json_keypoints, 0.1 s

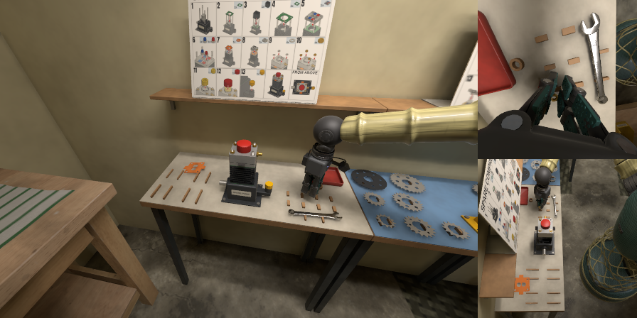R 616 -246 48, 1 1 -100, -76 64 0, 12. Camera 138 1 508, 82 2 -57, 2 -100 0
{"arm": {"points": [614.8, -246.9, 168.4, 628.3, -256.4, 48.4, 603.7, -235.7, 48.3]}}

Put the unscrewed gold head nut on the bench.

{"arm": {"points": [612.0, -244.6, 152.3, 620.8, -250.3, 32.3, 605.3, -237.2, 32.3]}}
